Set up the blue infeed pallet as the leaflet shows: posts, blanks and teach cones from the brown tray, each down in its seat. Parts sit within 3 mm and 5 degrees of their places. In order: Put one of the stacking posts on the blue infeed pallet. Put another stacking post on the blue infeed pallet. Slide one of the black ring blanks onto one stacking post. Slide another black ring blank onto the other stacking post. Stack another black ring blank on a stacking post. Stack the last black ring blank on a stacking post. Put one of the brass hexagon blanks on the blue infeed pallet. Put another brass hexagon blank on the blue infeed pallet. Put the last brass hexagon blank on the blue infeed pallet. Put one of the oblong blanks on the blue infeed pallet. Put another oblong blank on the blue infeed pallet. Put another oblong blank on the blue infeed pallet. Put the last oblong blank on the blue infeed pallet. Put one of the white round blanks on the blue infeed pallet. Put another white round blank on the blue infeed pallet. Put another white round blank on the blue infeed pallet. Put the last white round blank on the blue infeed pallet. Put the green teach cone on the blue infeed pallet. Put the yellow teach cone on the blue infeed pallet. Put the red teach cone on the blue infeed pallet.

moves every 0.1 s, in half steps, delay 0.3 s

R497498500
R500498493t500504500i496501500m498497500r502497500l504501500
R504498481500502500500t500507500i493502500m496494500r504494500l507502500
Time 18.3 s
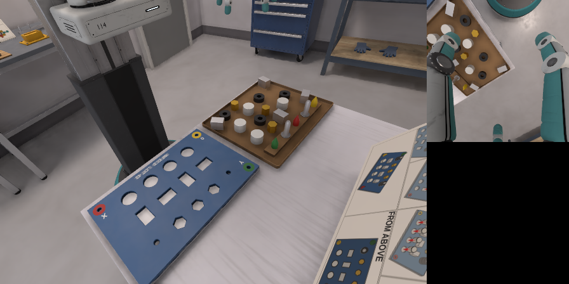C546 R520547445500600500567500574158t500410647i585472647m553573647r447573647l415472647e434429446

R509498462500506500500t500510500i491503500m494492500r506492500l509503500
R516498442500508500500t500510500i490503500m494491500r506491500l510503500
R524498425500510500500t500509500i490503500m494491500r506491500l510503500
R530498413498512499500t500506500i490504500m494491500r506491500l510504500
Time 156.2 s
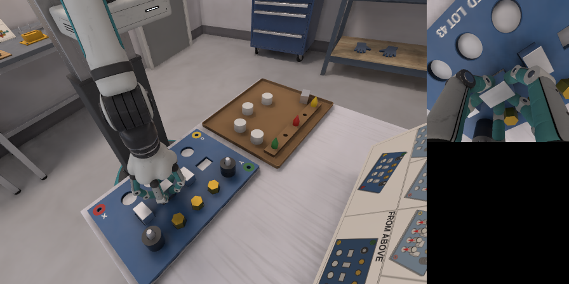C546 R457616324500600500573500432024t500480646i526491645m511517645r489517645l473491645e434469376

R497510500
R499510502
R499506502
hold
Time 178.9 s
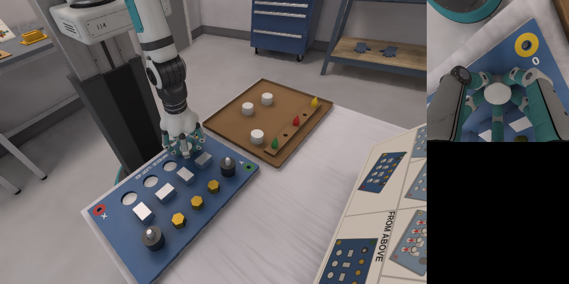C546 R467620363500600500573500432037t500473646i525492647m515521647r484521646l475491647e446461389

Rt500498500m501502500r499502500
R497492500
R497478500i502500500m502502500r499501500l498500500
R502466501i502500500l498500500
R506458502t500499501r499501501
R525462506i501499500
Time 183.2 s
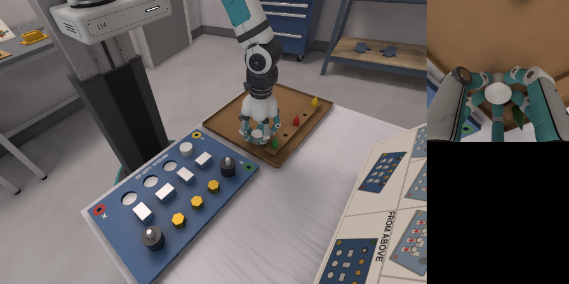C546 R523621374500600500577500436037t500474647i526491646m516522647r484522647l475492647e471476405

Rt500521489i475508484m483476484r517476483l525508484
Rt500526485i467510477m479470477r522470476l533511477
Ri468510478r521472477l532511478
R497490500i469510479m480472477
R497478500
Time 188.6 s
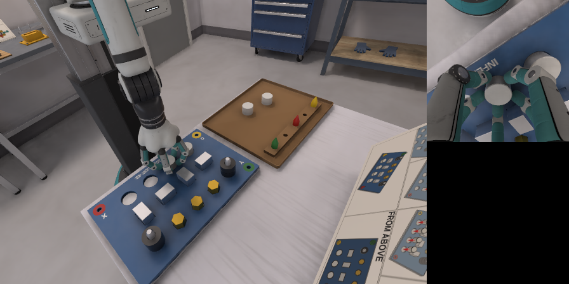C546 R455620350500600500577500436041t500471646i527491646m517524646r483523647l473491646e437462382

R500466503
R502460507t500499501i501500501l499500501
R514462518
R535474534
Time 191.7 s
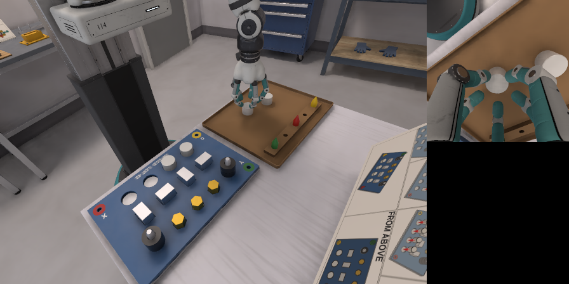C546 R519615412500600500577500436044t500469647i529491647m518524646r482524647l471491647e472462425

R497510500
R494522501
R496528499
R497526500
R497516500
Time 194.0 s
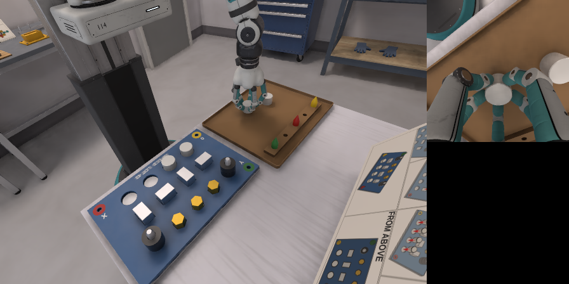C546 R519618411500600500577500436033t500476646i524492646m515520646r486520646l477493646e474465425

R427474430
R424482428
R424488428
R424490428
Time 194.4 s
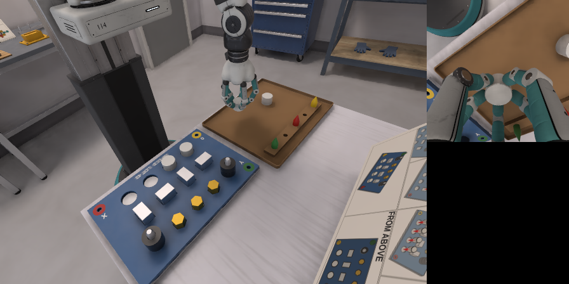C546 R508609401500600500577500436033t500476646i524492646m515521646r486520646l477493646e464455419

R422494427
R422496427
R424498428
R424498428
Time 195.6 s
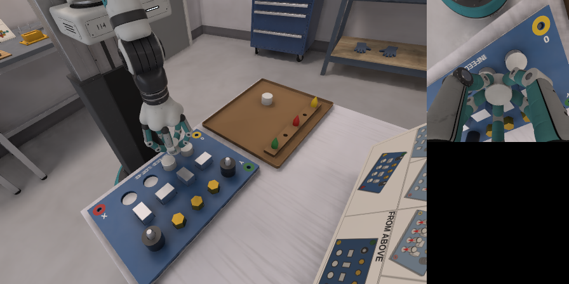C546 R458606352501600500577500436033t500476646i524492646m515521646r486520646l477493646e435452390

R472532474
R490526490
R497514500
hold
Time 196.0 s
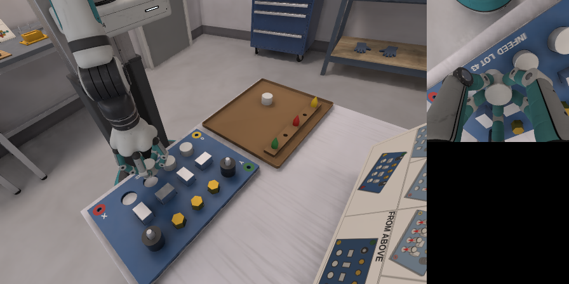C546 R444611338501600500577500436033t500476646i524492646m515521646r486520646l477493646e427458381

hold
hold
hold
hold
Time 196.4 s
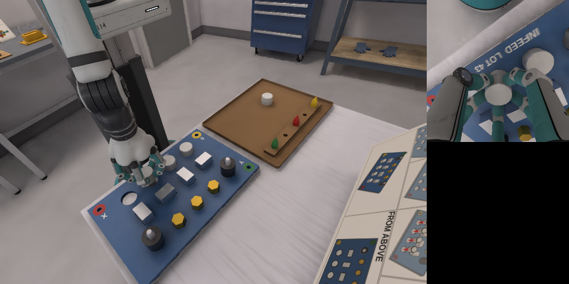C546 R443615337500600500577500436033t500476646i524492646m515521646r486520646l477493646e427461378

R502498501
hold
R500500503
hold
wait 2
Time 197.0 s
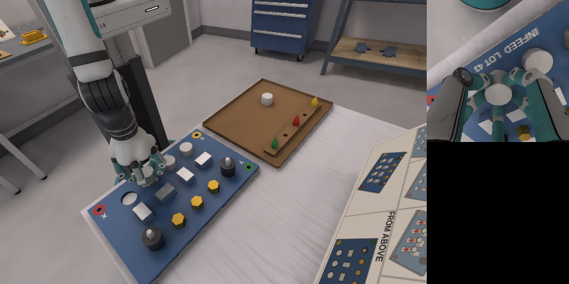C546 R443615337500600500577500436033t500476646i524492646m515521646r486520646l477493646e427461378

R497502500
R497506500
R499508502
R498508503
R498508503
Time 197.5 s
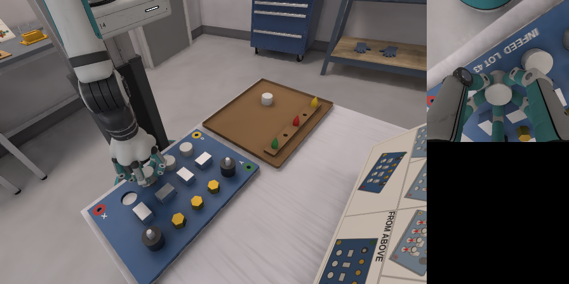C546 R443616337500600500577500436033t500476646i524492646m515521646r486520646l477493646e427461378

R499508502
R500510500
R499512502
hold
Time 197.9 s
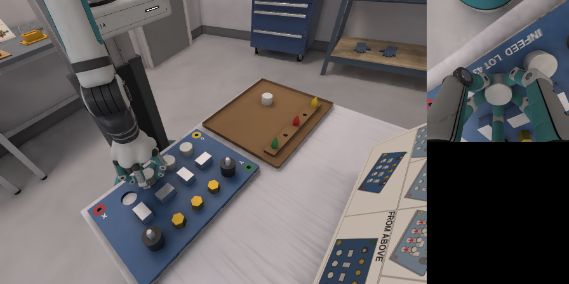C546 R443618337500600500577500436033t500476646i524492646m515521646r486520646l477493646e428463377

hold
hold
Rt500518490i475508485m484478484r515478485l525507485
Rt500506497i491503496m494492496r505492496l509503496
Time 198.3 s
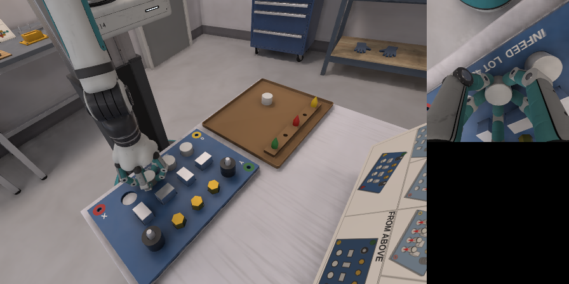C546 R443620337500600500577500436033t500476646i524492646m515521646r486520646l477493646e428464376

R499500502t500499500i500500501m500500501r500500501l500500501
Ri501500500m500501500r500501500l499500500
R499500502
Rt500500499i500500499m500500499r500500499l500500499
Rt500498499i502499499m501502499r499502499l498499499
Rt500497499i503499499m502502499r498502499l497499499
Rt500497500m502502500r498502500
Ri501500500m501501500r499501500l498499500
R499496502t500499501i501500501m500500501l498499501
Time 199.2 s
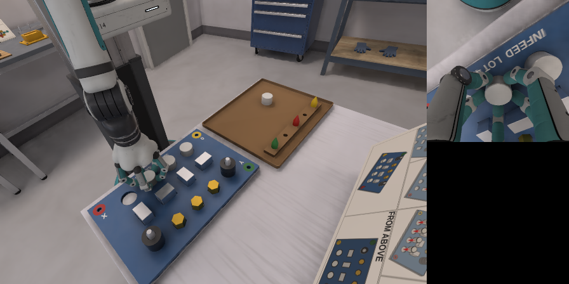C546 R443620337500600500577500436038t500474646i526492646m516523646r484522646l475492647e428464376

R499484502t500499501r500500501
R499470502m500500501
R502460504
R510458510
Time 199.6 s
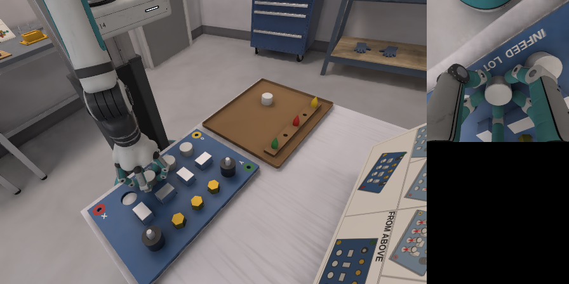C546 R443620337500600500577500436043t500471646i529491646m518524646r483524646l472491646e428464376

R530468530r499500500
R550482547
R567490560
R574494571
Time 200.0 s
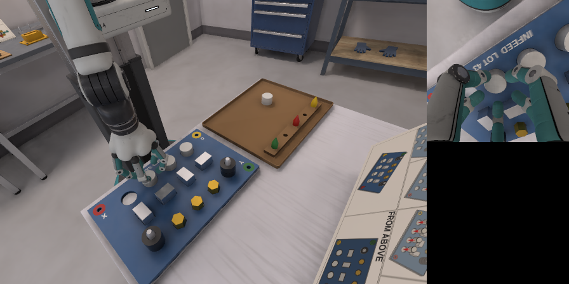C546 R445612339500600500577500436044t500470647i529491646m518524647r483524647l471491647e427458380

R578496573
R579498574
R578500576
R578498573
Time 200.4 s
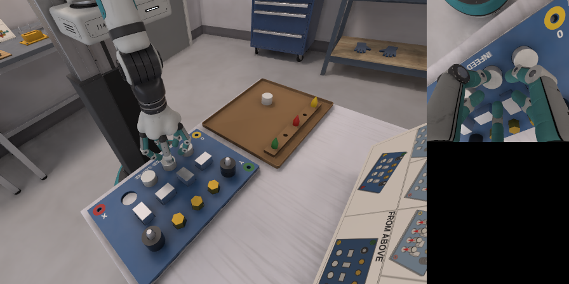C546 R460610353500600500577500436044t500470647i529491646m518524647r482524647l471491647e436455388

R579498572
R578498573
R578498573
R578498573
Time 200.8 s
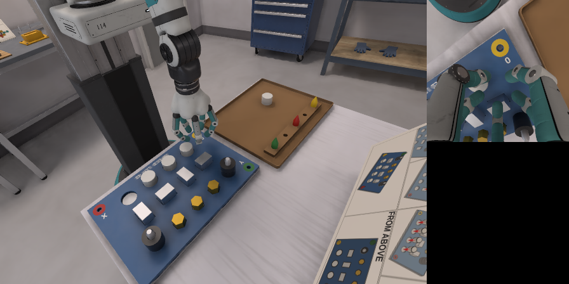C546 R478610369500600499577500436044t500470647i529491646m518524647r482524647l471491647e448454397

R578500573
R579498572
R577498570
R576498572
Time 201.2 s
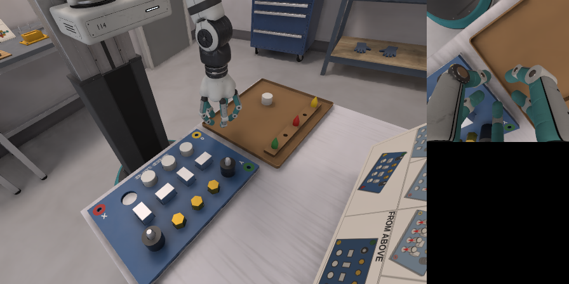C546 R496610386500600499577500436044t500470647i529491646m518524647r482524647l471491647e458455408

R578498573
R578498573
R576500572
R576500569
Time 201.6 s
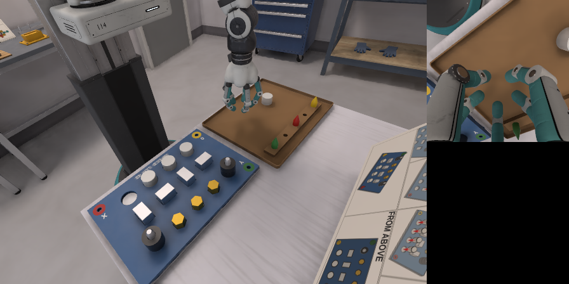C546 R514610402500600499577500436044t500470647i529491646m518524647r482524647l471491647e467458419

R569504564
R556512555
R536518535
R518518516
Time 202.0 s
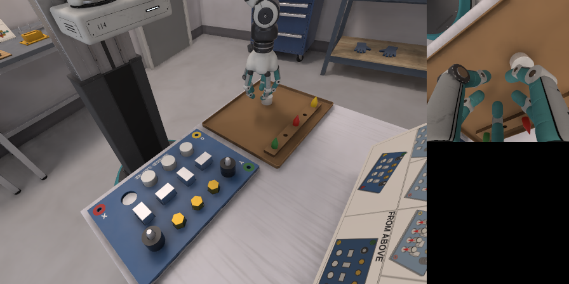C546 R532610418500600499577500436044t500470647i529491646m518524647r482524647l471491647e474463430

R505510506
hold
hold
hold
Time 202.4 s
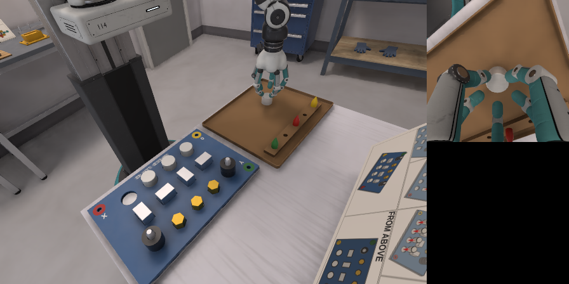C546 R539615425499600500577500436044t500470647i529491646m518524647r482524647l471491647e479469434

hold
hold
R497498498
R495498496
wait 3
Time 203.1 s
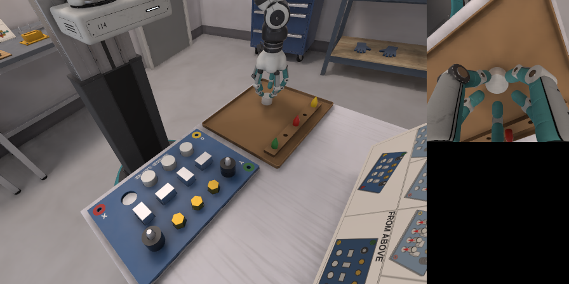C546 R539615425500600500577500436044t500470647i529491646m518524647r482524647l471491647e479470434

R497510500
R497524500
R497528500
R497526500
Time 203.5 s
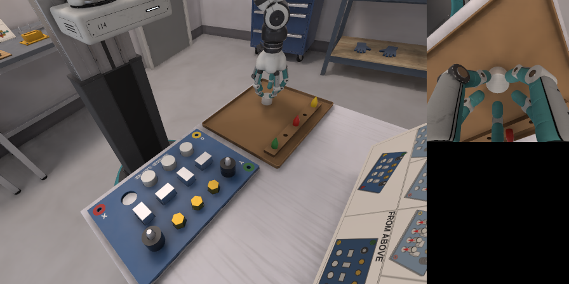C546 R539615425500600500577500436044t500470647i529491646m518524647r482524647l471491647e479470434

R497514500
hold
hold
R498498499
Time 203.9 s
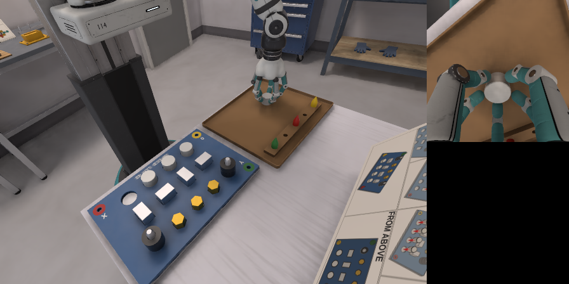C546 R539621425500600500577500436044t500470647i529491646m518524647r482524647l471491647e481474434

Rt500502500i499500500m499498500r502499500l502501500
Rt500505500i496501500m497496500r503496500l505502500
Rt500505500r503496500
Rt500505500i496501500m497496500r503496500l505502500
Rt500501500i496501500m499500500r501500500l501500500
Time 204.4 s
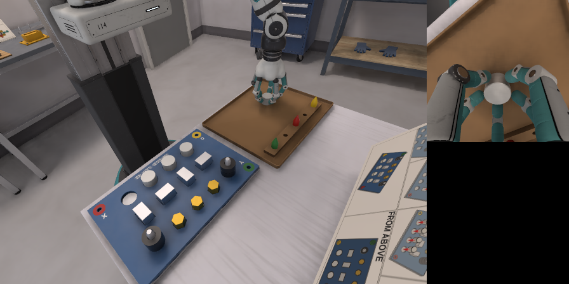C546 R539621425500600500577500436043t500471647i529491646m518524647r482524647l472491647e481475434

Rt500501499i499500500m499499499r501498499l502500499
Rt500511495i487504494m491488493r509487493l514504493
Rt500520489i475508485m483477484r517477484l527509484
R497496500t500526484i467511477m479471476r521471476l534511476
R496482499t500525485i468510478m479472477r521472477l533511477
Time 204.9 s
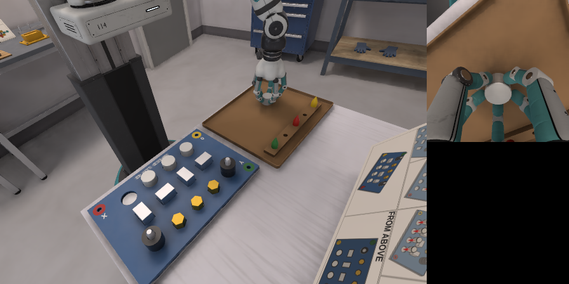C546 R539621425500600500577500436038t500474647i525492647m516522647r484522647l475492647e481475434

R492468497t500522488i472509482m481474481r519474481l530510481
R479454482t500517491i478507487m485479486r515480486l523508486
R461446466
R441452448
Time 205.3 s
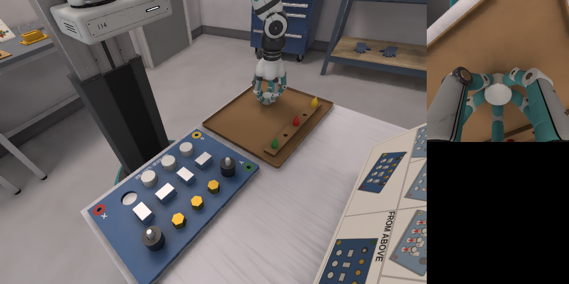C546 R539621425500600500577500436033t500476646i524493646m515520646r485520646l477492646e481474434

R428464436r515479486
R421474428
R420482427t500518491i476507486m484478485r516478485l525509485
R418488429
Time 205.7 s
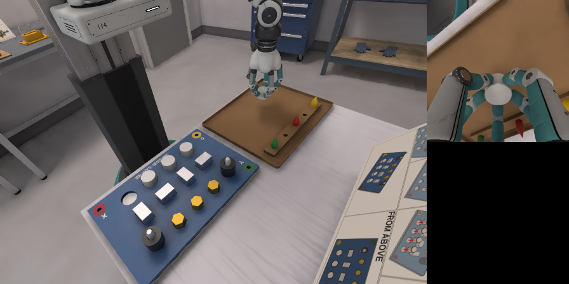C546 R531610418501600500577499436033t500476646i524493646m515520646r485520646l477492646e474463430

R420490427t500517491i477507487m486479486r515479486l524509486
R420494427t500520490i474508485m484476484r517477484l527510484
R420496427t500519490i476507486m485478485r516478484l525509485
R418498426t500521489i473508483m483475482r518476482l528510482
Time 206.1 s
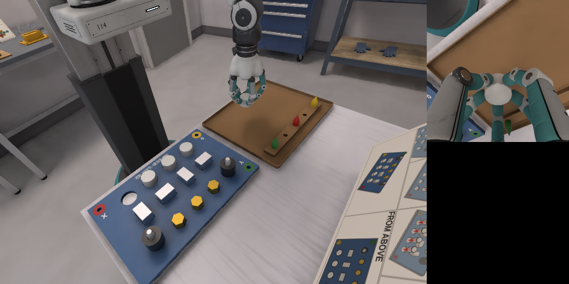C546 R514606401501600500577500436033t500476646i524493646m515520646r485520646l477492646e465455421

R418498426t500523487i470509480m481473479r520473479l531511479
R418498429t500524486i469510479m480472478r520472478l532511478
R418498429
R420498427
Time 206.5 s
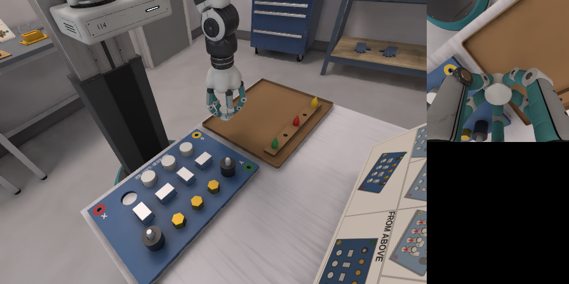C546 R496605385501600500577500436033t500476646i524492646m515520646r485520646l477493646e457452410

R420498427
R420498427
R420498427
R420498427
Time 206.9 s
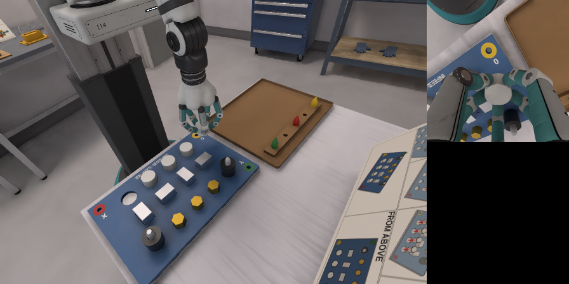C546 R479605368501600500577500436033t500476646i524493646m515520646r485520646l477493646e447451400

R420500427
R420500427
R420502427
R420506427
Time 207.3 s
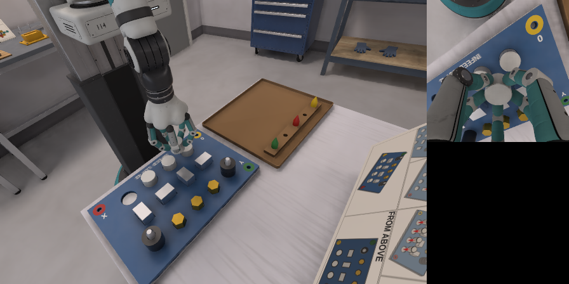C546 R461605352501600500577500436033t500476646i524493646m515520646r485520646l477493646e436452391

R423512430
R433522440
R446530452
R468532473
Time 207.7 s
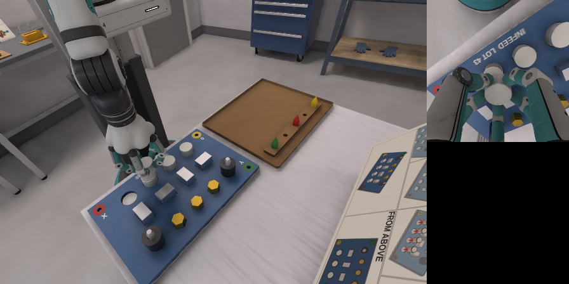C546 R445606337501600500577500436033t500476646i524493646m515520646r485520646l477493646e425455382

R487528490
R497514500t500522488i471508482m482474481r519474481l529511481
R500502503t500517491i477507487m486479487r515479486l523509486
R500498503
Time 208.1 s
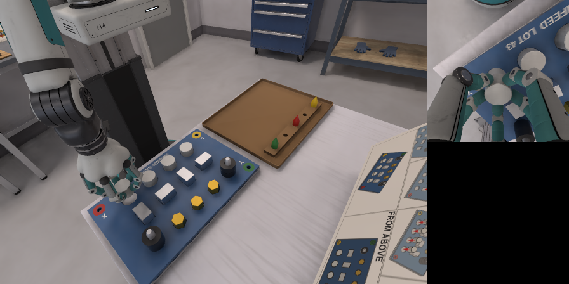C546 R432612325501600500577500436033t500476646i524493646m515520646r485520646l477493646e419462375

hold
hold
hold
R500498503
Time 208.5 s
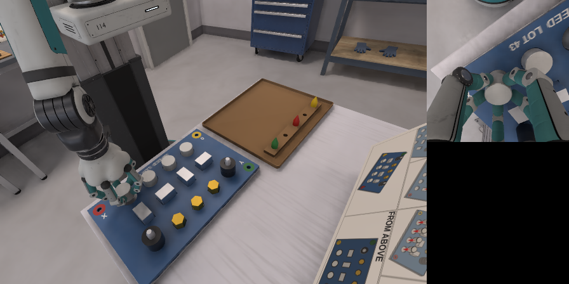C546 R431615324500600500577500436033t500476646i524492646m515520646r485520646l477493646e419464374

R502498504
hold
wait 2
R497504500
R497508500
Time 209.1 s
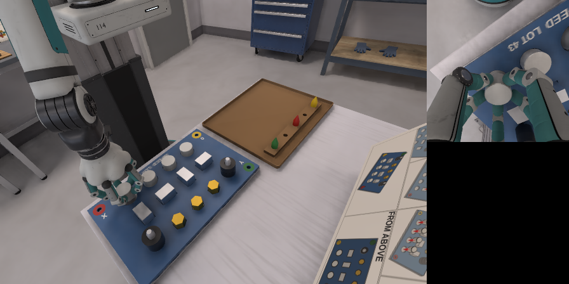C546 R432615324500600500577500436033t500476646i524492646m515520646r485520646l477493646e419464374

R497508500
R498506499
R500508500
R500508503
R499510504
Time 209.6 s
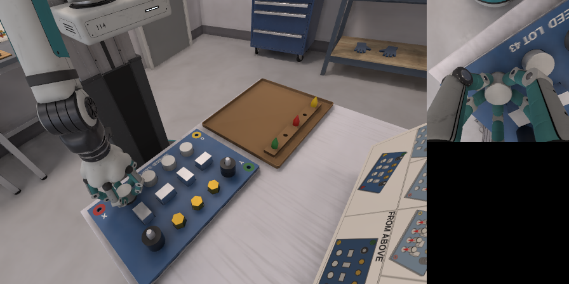C546 R431617324500600500577500436033t500476646i524492646m515520646r485520646l477493646e419465373

R499512502
hold
R499500502
Rm485479486
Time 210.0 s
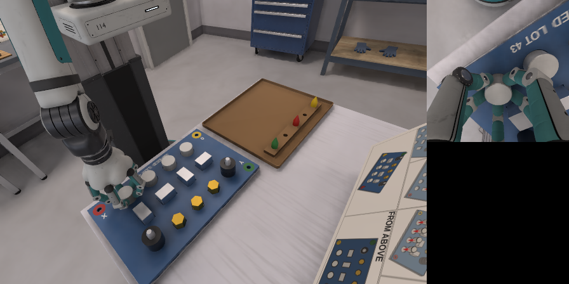C546 R431619324500600500577500436033t500476646i524492646m515520646r485520646l477493646e419467372

Rt500519490i475508485m484478485r515477484l525509485
Rt500515493i480506489m487482489r513481489l520507489
Rt500505498i493502497m495493497r505493497l507503497
Rt500499500i501500500m501500500r500501500l499500500
hold
Rt500499500m500501500r500500499
Ri500500499m500500499r500500499l500500499
Rt500497500i502499500m501502500r498502500l498499500
Ri503499500m502502500r498502500l497499500
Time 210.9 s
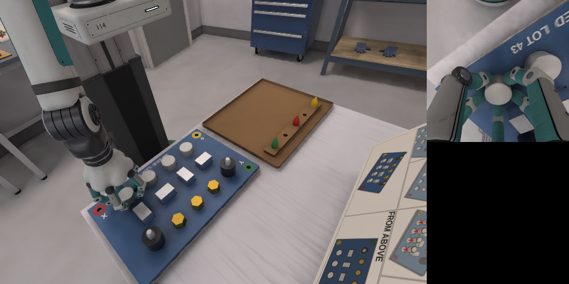C546 R431620324500600500577500436038t500474646i526492646m516522647r484522647l475492646e419468371

Rm502502500r498502500l497499500
Ri501500500m501501500r499501500
R499496502t500499500
R499484502
R502468501
R512450507i501500500
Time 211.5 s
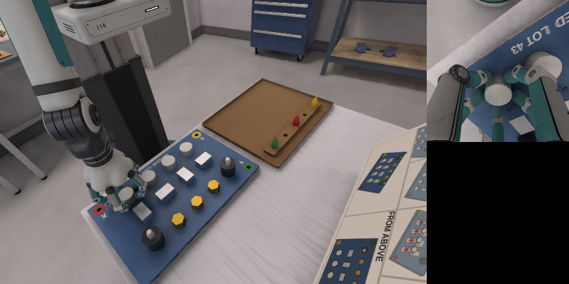C546 R431620324500600500577500436043t500471647i528491646m518524647r482524646l472491646e419468371

R529440514500498500500
R558442523
R580454533500496500500
R594468538
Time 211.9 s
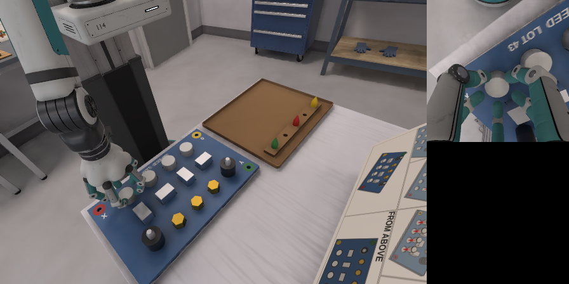C546 R432614324500600500577500436044t500470647i528491646m518524647r482524646l471491646e420463374

R600478540501496498500
R600484540501494498500
R601488538500494500500
R601492538500496500500
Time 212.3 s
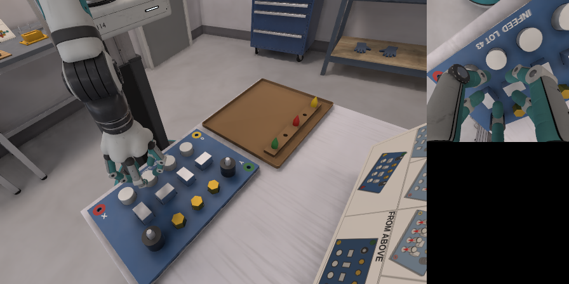C546 R449604331500600499579500438044t500470647i529491646m518524647r482524646l471491646e428456383

R600496540501496498500
R600496540501496498500
R600498540501496498500
R600498540501494498500
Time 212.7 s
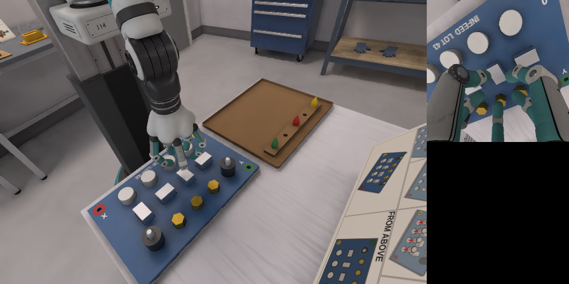C546 R472601340499600500581500441044t500470647i529491646m518524647r482524646l471491646e439455389

R600498540
R601500538500496497500
R600502537498494499500
R598504539
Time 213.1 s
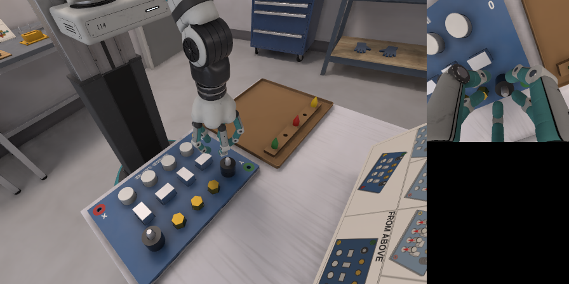C546 R495601349499600500583501444044t500470647i529491646m518524647r482524646l471491646e451459395

R597510538501496498500
R586520535501496498500
R571526528501496498500
R542528517
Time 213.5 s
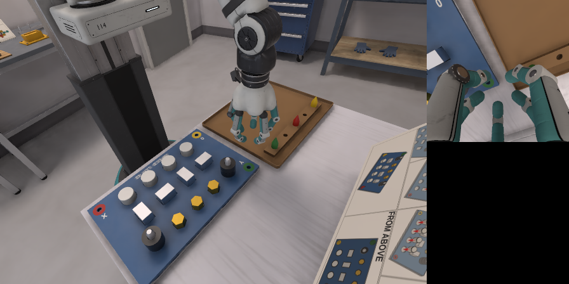C546 R515602356499600499585500447044t500470647i529491646m518524647r482524646l471491646e462465400

R518526506
R503514500
hold
R497498500
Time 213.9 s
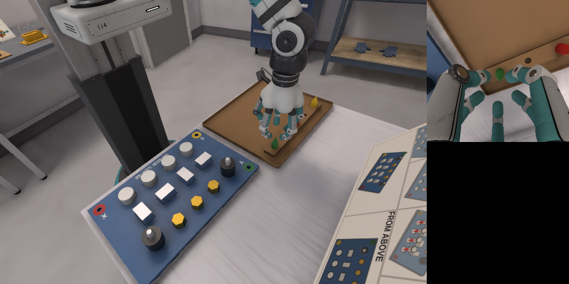C546 R533607364499600500586501449044t500470647i529491646m518524647r482524646l471491646e470476403

R497498500
hold
hold
R496496499
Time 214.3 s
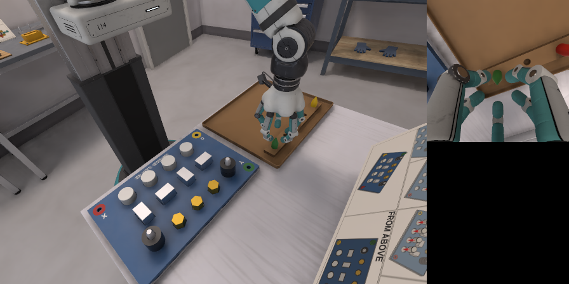C546 R535610364500600500586500449044t500470647i529491646m518524647r482524646l471491646e471477403

R494496498
hold
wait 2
R498510499t500503500i498500500m498498500r502498500l502500500
R498524499t500505500i496501500m497496500r503496500l504501500
